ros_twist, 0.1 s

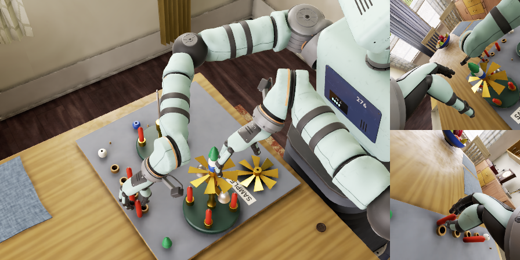R 665 -113 72, 0 0 -100, 94 -34 0, 16, tips 13 25 105, 20 55 105, 6 53 106. L 467 16 273, 0 0 -100, -100 0 0, 81, tips 13 10 103, 18 -89 104, 3 -90 105. Camera 827 470 1049, -32 -56 -76, -87 49 0

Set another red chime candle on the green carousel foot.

right_twist: {linear: {x: 0.000, y: -0.002, z: -0.012}, angular: {x: 0.00, y: 0.00, z: 0.00}}
right_gripper: {position: 0.008}
right_thumb: {thumb_x: 0.000, thumb_y: 0.012, thumb_z: 0.000}
right_index: {index_x: 0.001, index_y: -0.014, index_z: 0.000}
right_middle: {middle_x: 0.000, middle_y: -0.016, middle_z: 0.001}
left_twist: {linear: {x: 0.000, y: 0.000, z: 0.000}, angular: {x: 0.00, y: 0.00, z: 0.00}}
left_gripper: {position: 0.081}
left_thumb: {thumb_x: 0.000, thumb_y: 0.000, thumb_z: 0.000}
left_index: {index_x: 0.000, index_y: 0.000, index_z: 0.000}
left_middle: {middle_x: 0.000, middle_y: 0.000, middle_z: 0.000}
